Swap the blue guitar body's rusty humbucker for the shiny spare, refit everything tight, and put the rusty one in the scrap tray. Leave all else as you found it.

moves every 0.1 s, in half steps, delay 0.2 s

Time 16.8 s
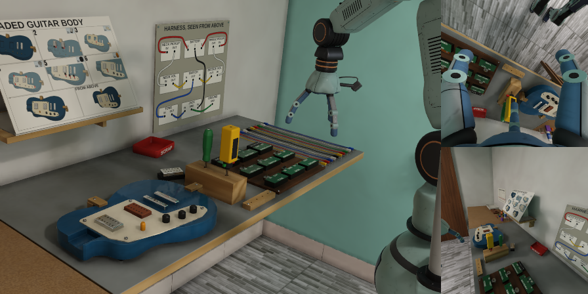C520 R574601586500600500438500422142t500418647i571541647m429541647e608497517

hold
B502498502
B509494508
B517489517
B526483526
B534478533
B540474539
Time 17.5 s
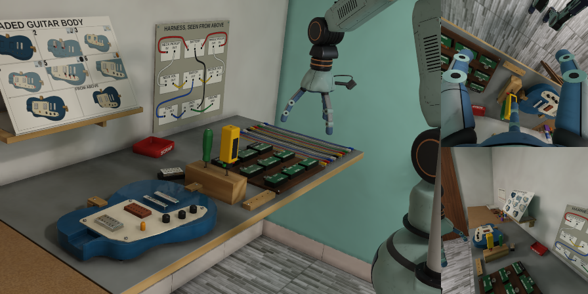C520 R569601589500600500440500420142t500418647i571541647m429541647e606497521

B545471544
B549468547
B552467550
B552467550
B552468550
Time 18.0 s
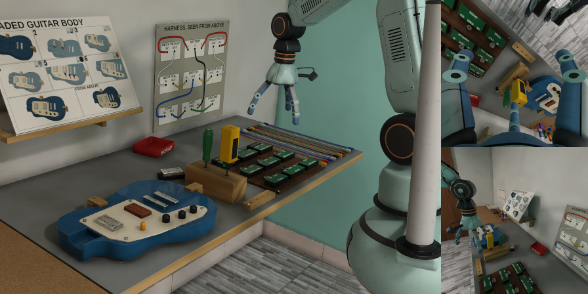C520 R544601606500600500454500411142t500418647i571541647m429541647e593497543

B549469548
B545472544
B540475539
B533478532
B525483525
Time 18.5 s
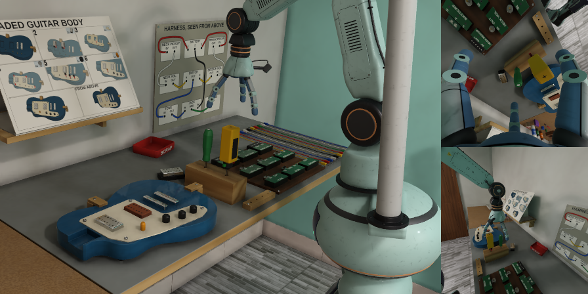C520 R514601620501600500471500404142t500418647i571541647m429541647e572497567

B517488518
B508494509
hold
hold
hold
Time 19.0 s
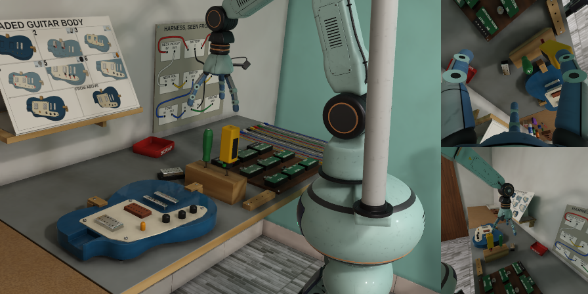C520 R501601624501600500477500403142t500418647i571541647m429541647e562497576

hold
hold
hold
hold
R491502473500508500500t500507500i494497500m506497500
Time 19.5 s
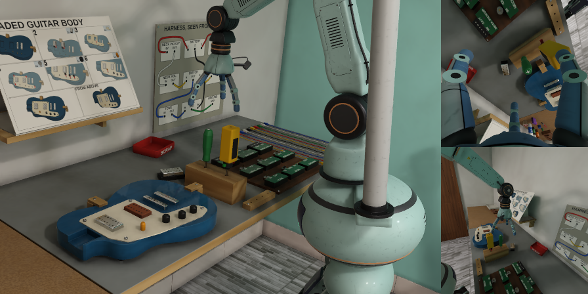C520 R502601623500600500477500403142t500418647i571541647m429541647e562497576

R481504445500518500500t500512500i490494500m510494500
R474504421500526500500t500511500i490494500m510494500
R470506408500530500500t500509499i491495499m509495499
R466506401498532502500t500506500i491495500m509495500
R466508401498532502500t500505500i490495500m510495500
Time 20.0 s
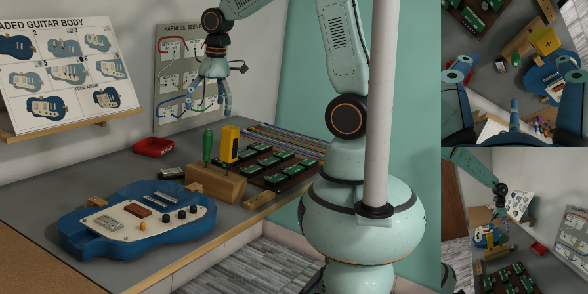C520 R497602610501600500463501407122t500430647i560534647m440534647e563496573

R467512403498532500500t500505500i490494500m510494500
R467520405498532500500t500507500i490494500m510494500
R465526405498528500500t500508500i490494500m510494500
R465532407498522500500t500508500i490494500m510494500
R464540411498520500500t500508500i490494500m510494500
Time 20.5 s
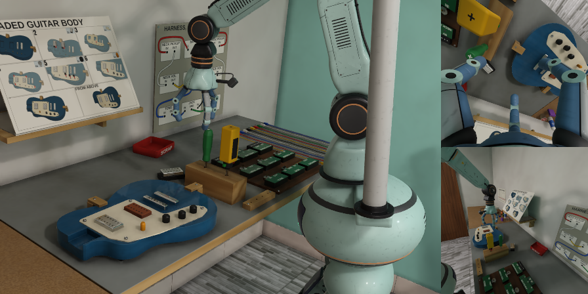C520 R488606584500600501437501422093t500441647i545526647m455526647e561496568

R464544411498518500500t500509500i490494500m510494500
R465548413498518502500t500508500i489494500m511494500
R467552415498518502500t500512500i489494500m511494500
R465552415498518500500t500512500i489494500m511494500
R465550415496518501500t500512500i489493500m511493500
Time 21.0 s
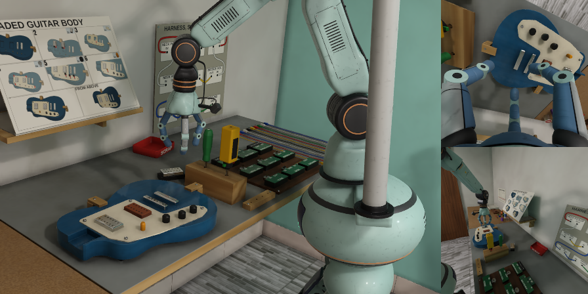C520 R479617559500600501424501435060t500454647i530517647m470517647e549500563

R465552415498518502500t500513500i495497500m505497500
R465552415498518502500t500513500i495497500m505497500
R465552415498518500500t500512500
R467552417498518500500t500507497i487493495m513493495
R468548423498516500500t500504500i499499500m501499500
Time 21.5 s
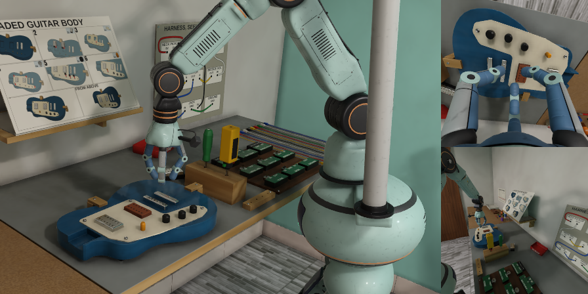C520 R468632534500600501413501451027t500477647i518510647m482510647e531512551

R472542430498516500500i502501500m498501500
R479532447498512502500
R487520466498508502500
R493510483
hold
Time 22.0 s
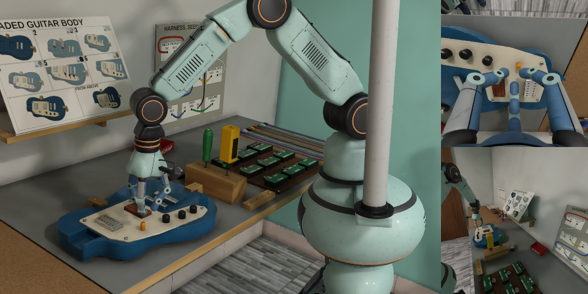C520 R462642518500600501408500462021t500481647i516509646m484509646e523521543

hold
hold
hold
R498524500
R498544500
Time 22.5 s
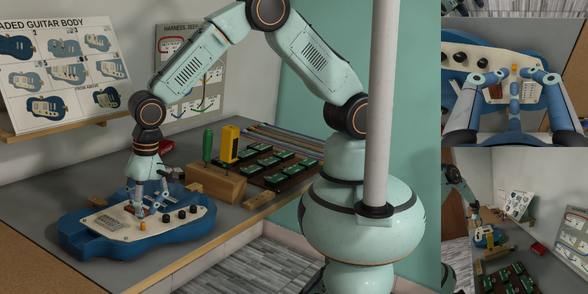C520 R462643517500600500407500463022t500481647i517509646m483509646e522522542

R498546500
R498536500
R500520500500500500500
hold
hold
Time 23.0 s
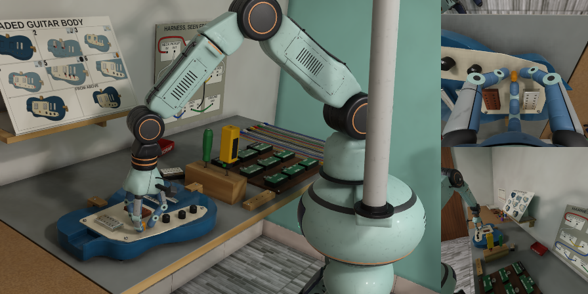C520 R461652517500600500407500463022t500481647i517509646m483509646e519527540

Rt500506499i496498500m504498500
hold
Rt500505500i496498500m504498500
Rt500504500i496498500m504498500
Rt500499500i496498500m504498500
Ri496498500m504498500
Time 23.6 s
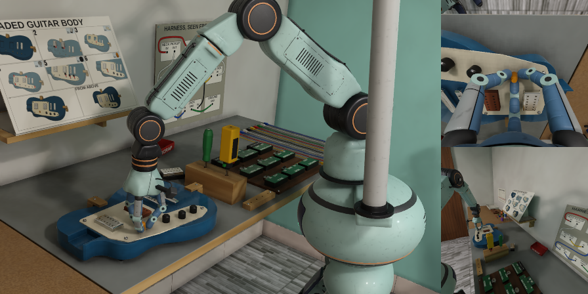C520 R461652517500600500407500463013t500486647i513507646m487507646e518528540

Ri500499500m502499500
Rt500508497i492495495m508495495
Rt500515493i484491489m516491489
Rt500516492i481489487m519489487
Rm518490488
R500494500m517490488
R500486500
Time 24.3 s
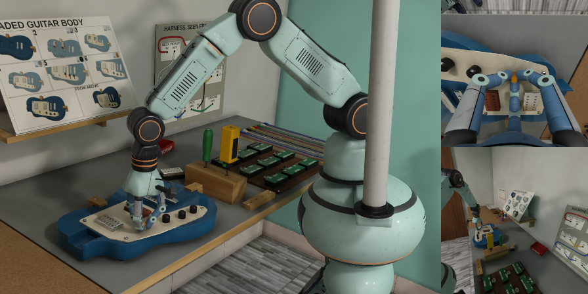C520 R461653517500600500407500463006t500488646i509506646m491505646e518528540

R500478500t500515492i481489487m518489487
R500470500t500517490i479487485m520488485
R500466500m520489486
R500470500i480487485
R500482500
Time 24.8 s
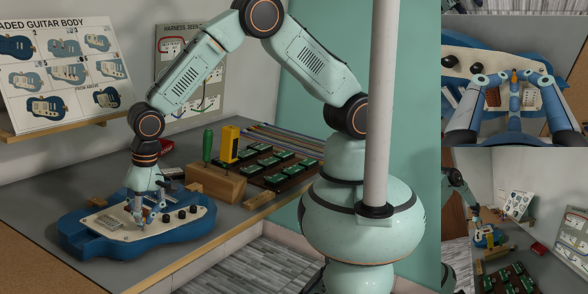C520 R461649517500600500407500463006t500488646i509506646m491505645e520526541

hold
hold
hold
R491500528t500513494i485490490m514492491
R479500559t500510495i488492493m511494494
R470502583t500508496i491493494m508496495
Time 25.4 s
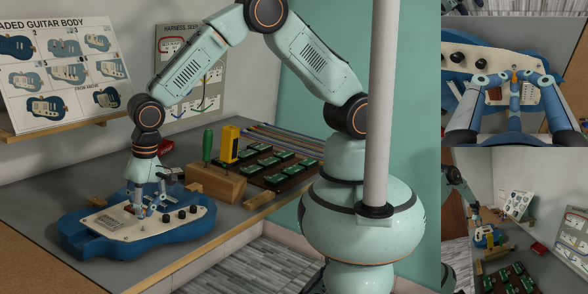C520 R461644517500600500407500463006t500488646i509506646m492505645e522523541

R464502597t500507497i493495496m506497497
R463502603t500506497i494495496m505497497
R463500601t500505498i495496497m504498498
R463500601
R463502601t500504498i496496497m503498498
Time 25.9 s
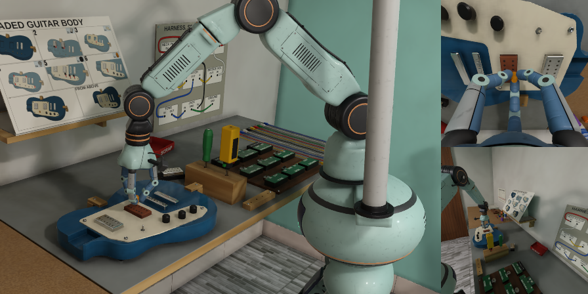C520 R453645539500600500407500463007t500488646i510506646m491506646e518525552

R467508592i496497498m503498499
R472516577
R484532544
R495542515t500503499i496497498
R498536502m503498498
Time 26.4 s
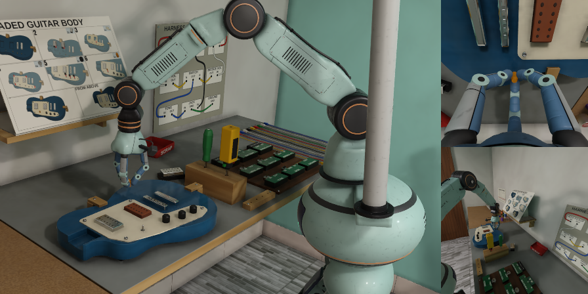C520 R444647564500600499407500463008t500488646i511506646m490507646e513531564

R500524500
Rm503499498
R502504500i497497498
hold
hold
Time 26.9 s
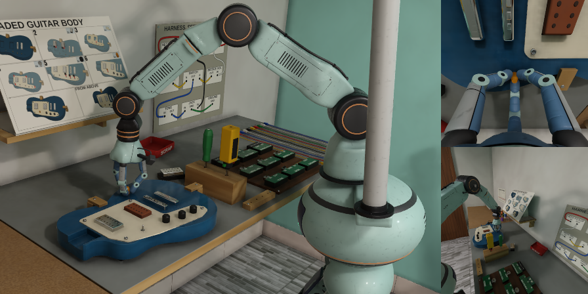C520 R443654567500600500407500463008t500488646i510507646m490507646e510535565

Rt500502499i497498499m502499499
R500500498t500501500i499499500m501499500
R500498498t500499500i501500500m499500500
R500492500t500497500i503501500m497502500
R502472498t500495500i505502500m496503500
R508452490t500491500i508504500m492504500
R530458464
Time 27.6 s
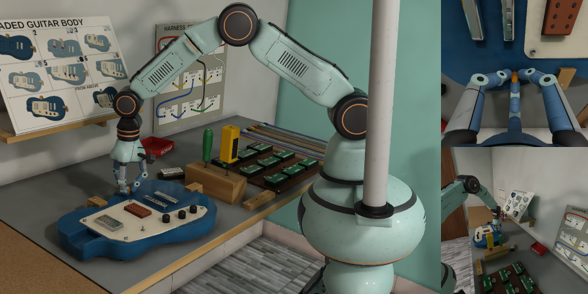C520 R443651566500600500407500463015t500485646i513508646m488509646e511533565

R551478437
R562490423
R564496422m498500500
R566496422
R566496422
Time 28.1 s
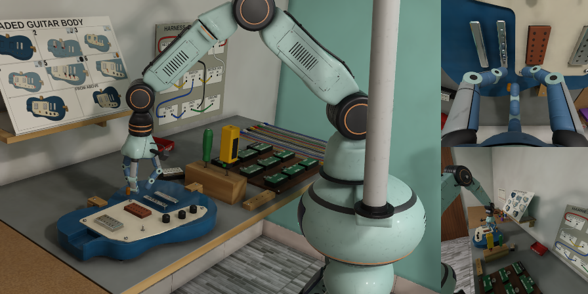C520 R454645553499600500407500463029t500477646i520511646m481512646e518524559

R564498422
R561502425
R546518444
R528536466
R511540486
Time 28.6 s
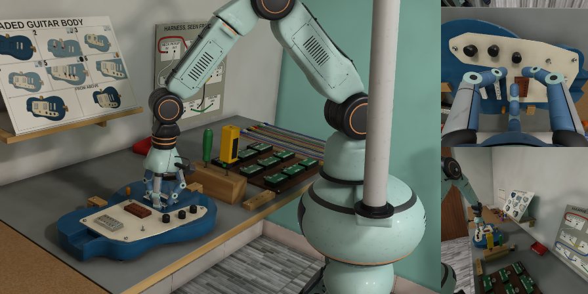C520 R472646531499600500407500463030t500477646i520512646m480511646e527517548

R503534495
R500518500
R500506500
hold
hold
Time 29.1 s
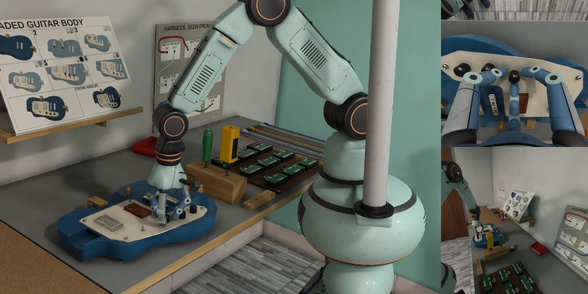C520 R474653529500600500407500463030t500477646i520512646m480511646e523520546

Rt500505500i496498500m503498500
hold
Rt500505500i496498500m503498500
Rt500505500i496497500m503498500
Rt500505500i496497500m503498500
Rt500499500i496497500m504498501
Ri500500499
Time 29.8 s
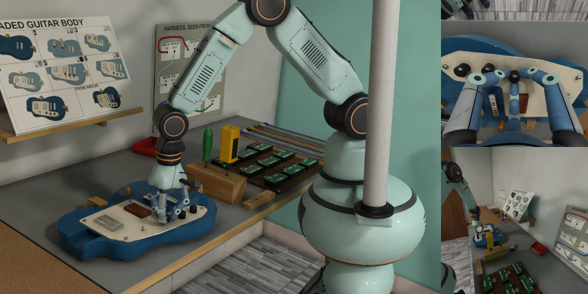C520 R474653529500600500407500463019t500483647i515509647m484509646e523520546

Ri500500499m504498500
Rt500501499i498499499m501500499
Rt500512495i485492493m513493492
Rt500519491i476486486m522487485
Rt500521489i474485482m525485482
Rm525486482
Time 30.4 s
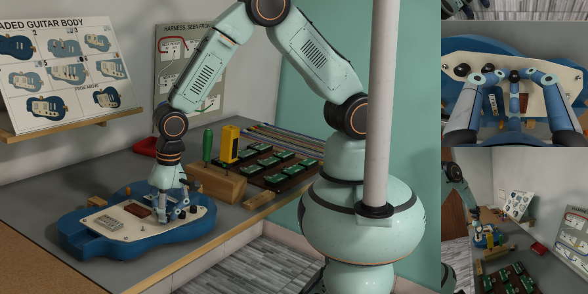C520 R474653529500600500407500463015t500483646i513508646m487507646e523520546

Ri475484481
Rt500521488i474484480
R500494500i473483480m526485481
R500490500t500522487i473483479m526485480
R500488500t500523486i471482477m528484478
R500490500t500524486i471482476
R500482500t500524485i470481475m529484477
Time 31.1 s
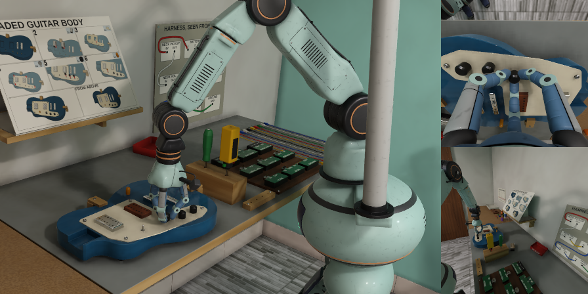C520 R474651529500600500407500463012t500485646i512508646m489506645e524519547

R500476500
R502474500t500525485i469480474m530483476
R500476500t500525484i469480473m530483475
R500486500t500526484m531483475
Ri468479472m531483474
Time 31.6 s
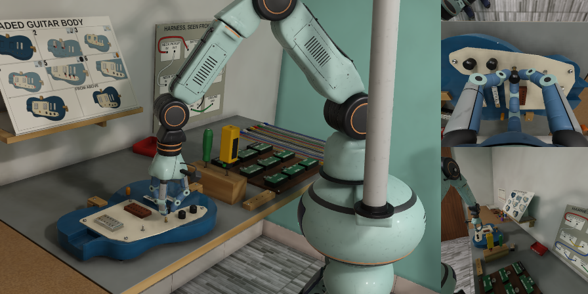C520 R474646529500600500407500463012t500485646i512508646m489506645e527517547

Rt500527483i467478471m532482473
hold
R497500505t500525485i470480474m529484477
R485500527t500519489i476483481m523488484
R472500554t500514493i481486487m517491490
R461500579t500511495i485488490m513493493
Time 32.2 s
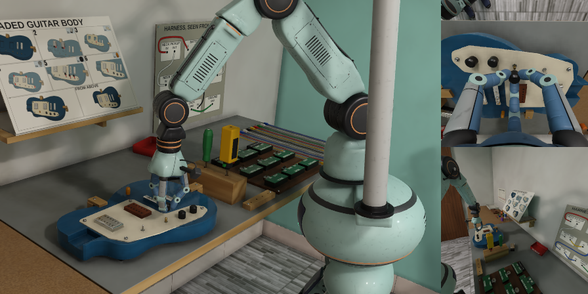C520 R473645531500600500407500462012t500485646i512508646m489506646e527516549

R453500593t500509496i487490492m511495495
R450500599t500508497i489492494m509496496
R450500599t500507497i491493495m508497497
R450500599i492493495m507497497
R450502598t500505497i493494496m505498497
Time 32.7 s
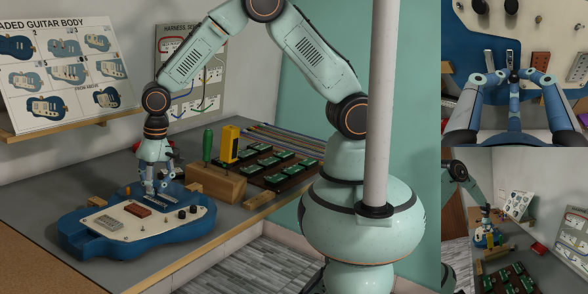C520 R462645553500600499407500463014t500483647i513507646m488507646e523519558

R453502593
R459508581t500505498i494495497m504498498
R474528552t500504499i495496497m503499499
R487544525
R495540507m503499499
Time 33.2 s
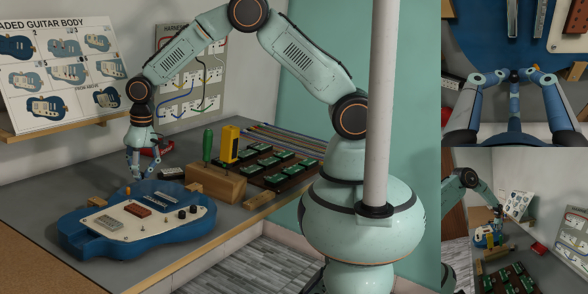C520 R450646577500600499407500463015t500483646i513507647m488507646e517527570

R500526500
R502512500
hold
R500502500
hold
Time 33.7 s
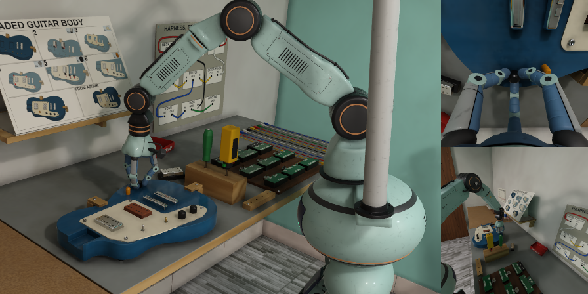C520 R449654579500600500407500463015t500483647i514507647m488507647e513532571

Rt500503499i495497498
Rt500501500i498499500m501499500
R500500500t500499500i501500500m499501500
R500498500t500497500i503501500m497502500
R500490498t500495500i505502500m496503500
R503466495t500494500i506503500m494504500
R511448486t500497500i504503500
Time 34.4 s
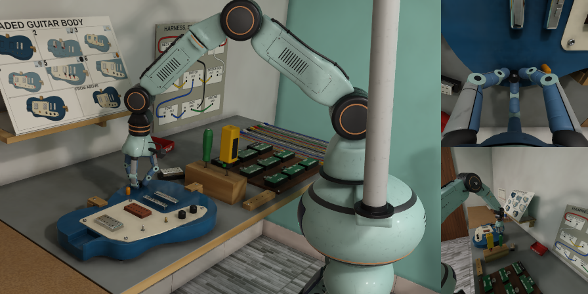C520 R449654579500600500407500463019t500481647i515508647m486508647e513532571

R536460456
R559482427t500501500i500501500
R569494413
R569496413
R569498413
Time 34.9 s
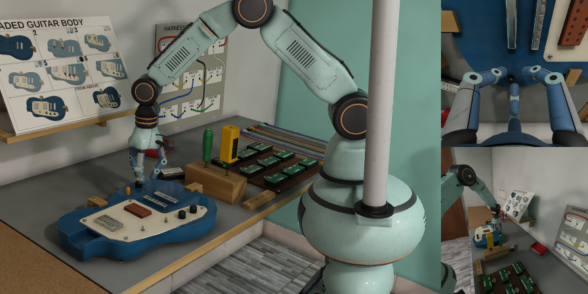C520 R456645570500600500407500463030t500477647i520512647m480512647e520523567

R569498415
R571498415
R567502415
R552516433
R536530454
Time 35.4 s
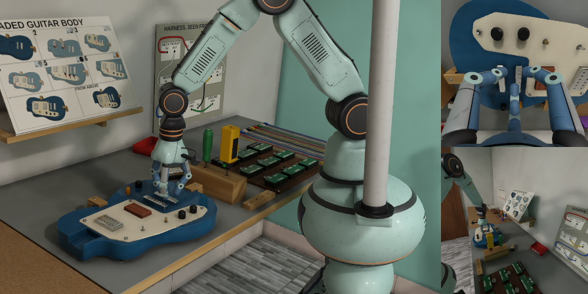C520 R475644546499600500407500463030t500477647i520512647m480512647e529513556

R518540476
R507538493
R500522500
hold
R500500500
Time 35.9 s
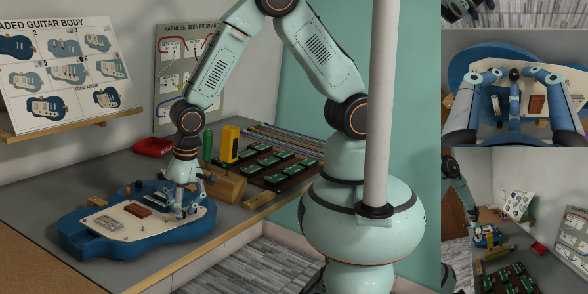C520 R484652535500600500407500463030t500477647i520512647m480512647e528515550

hold
Rt500506500i495497500m505497500
hold
Rt500506500i495497500m505497500
Rt500506500i495497500m505497500
Rt500501500i495497500m505497500
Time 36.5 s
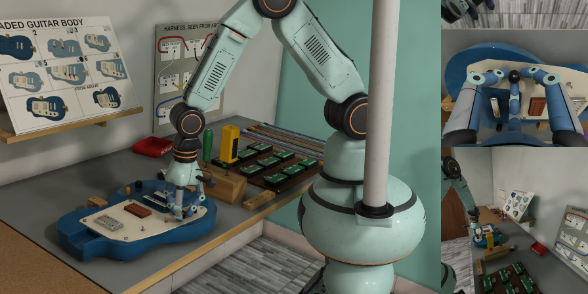C520 R484653535500600500407500463022t500482647i517510647m483510647e527516550

Rt500500499i499499499m505497499
Rt500509496i491494495m508495495
Rt500521489i478487485m521488485
Rt500525487i473485481m525486481
Rt500523487
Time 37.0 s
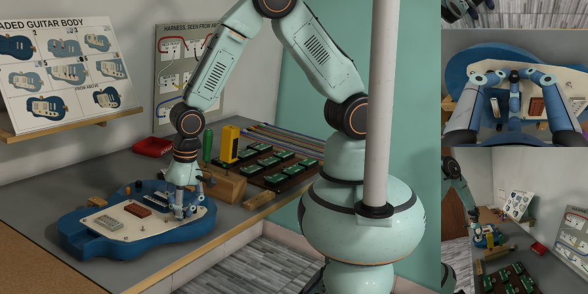C520 R484653535500600500407500463014t500484647i514508647m488507647e527516550

Ri475484482
Rt500524485i472481478m526484479
Rt500527483i469480474m529482476
R500494500t500529481i467479470m532481472
R500490500
R500488500t500529481i467478471
R500490500m531481473
R500484500
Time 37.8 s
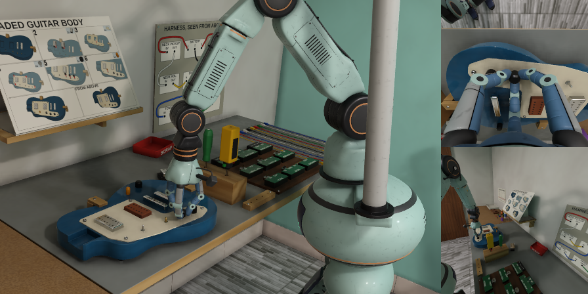C520 R484651535500600500407500463012t500486646i512508646m489507646e528515550

R500476500
R500472500
R500476500
R500486500
hold
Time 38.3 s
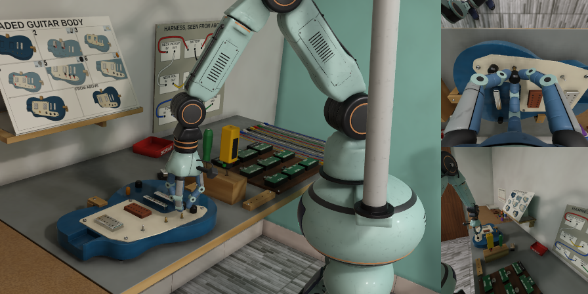C520 R484646535500600500407500463012t500486646i512508646m489507646e531512551

hold
R500500500
R499500504t500527483i470478474m529483476
R488500523t500522488i477481482m523487484
R478500545t500517491i482484487m517490489
R469500569t500514493i486487490m513492492
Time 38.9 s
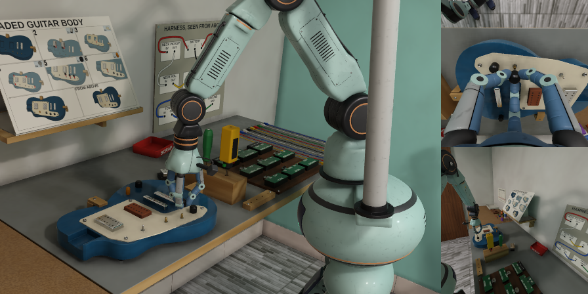C520 R483645536500600500407500462012t500485646i513508646m489507646e532511551

R462500585t500512495i488489492m510493494
R459500590t500510496i489490494m508494496
R459500590t500509496i490491494m506495497
R460500589i491493495m504496498
R459500590t500509496
